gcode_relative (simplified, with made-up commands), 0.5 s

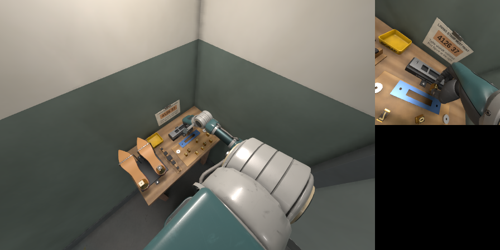R 436 -353 891, 0 0 -100, 100 -4 0, 4, tips 15 32 124, 16 58 125, 6 44 64, -10 42 57, -22 41 52. Base. Head -42 55. Camera 105 -54 1581, 42 -38 -82, -67 -74 0

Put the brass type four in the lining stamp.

G91 G1 X54.1 Y-20.0 Z0.1 A-0.3 B-0.1 C0.9 S0.0
M100 (ring) -1.0 0.8 -0.8
